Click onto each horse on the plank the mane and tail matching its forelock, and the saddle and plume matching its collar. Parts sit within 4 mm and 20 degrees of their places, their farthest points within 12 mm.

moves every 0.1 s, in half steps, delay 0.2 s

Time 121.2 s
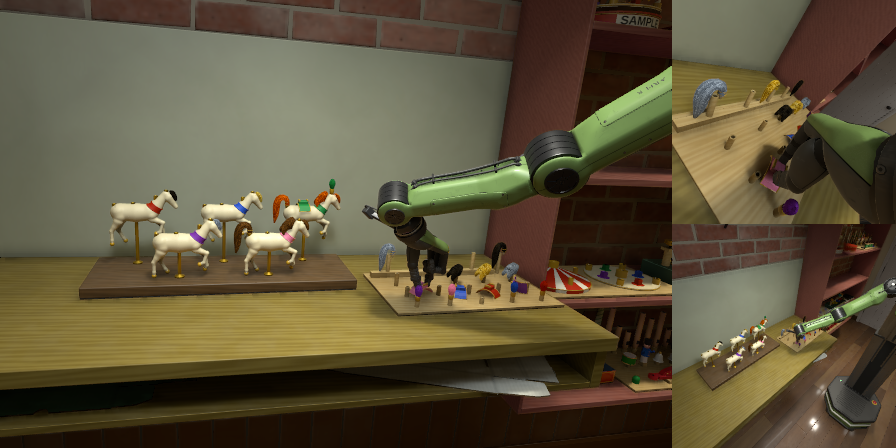C514 R553591494507600505581492558004t515533625i516559626m507544570r490540562e593520453

R472412519497474499500m500500497r500501497
R466418521496466500500
R464426522497462502500m500500497r500501498
R466432521498464504500
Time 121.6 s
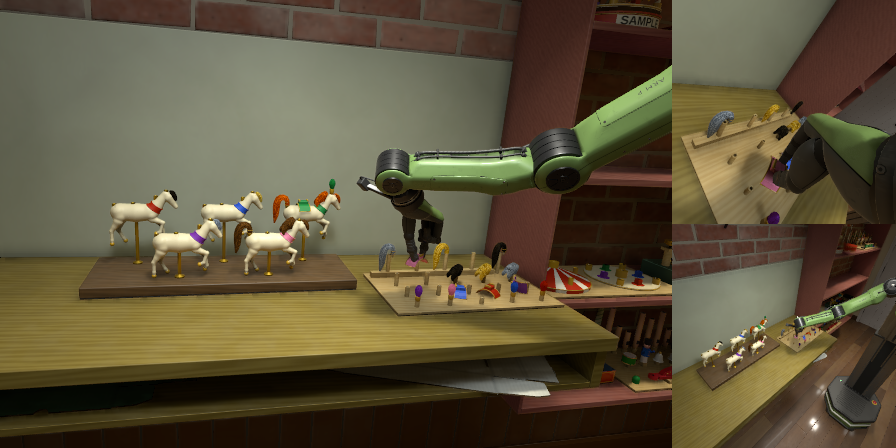C514 R548574497508600505572491569004t515533625i516558626m507544566r490541558e597519458

R474448516499470503500t502514496m500501498r500501499
R481462511501478502500
R490482506
R497494502m500500499r500501499
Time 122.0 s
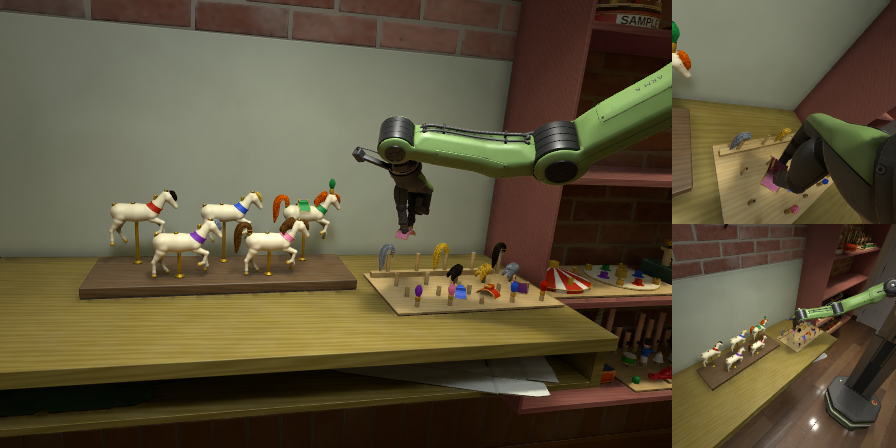C514 R542562501505600505554493584004t515533625i516558626m507545564r490542557e598516464

R499500498500500500500
hold
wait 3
R502502499
hold
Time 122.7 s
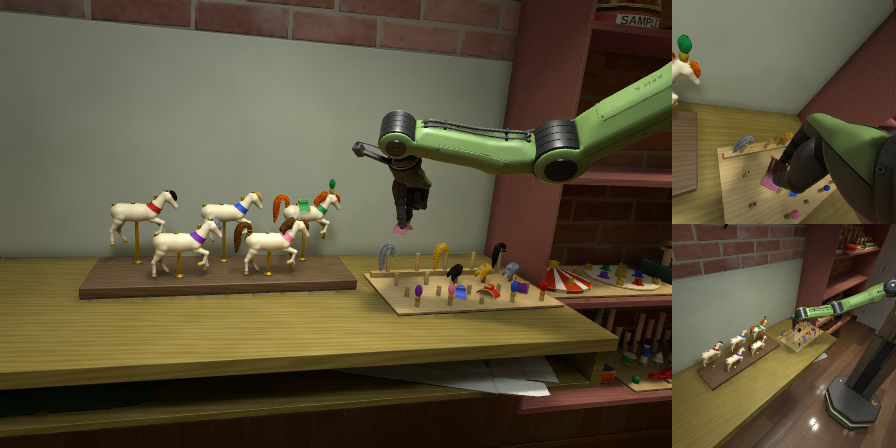C514 R541560502504600506551493585004t515533625i516558626m507545563r490543556e599516465

hold
hold
B503500500
B513500499
B527500498
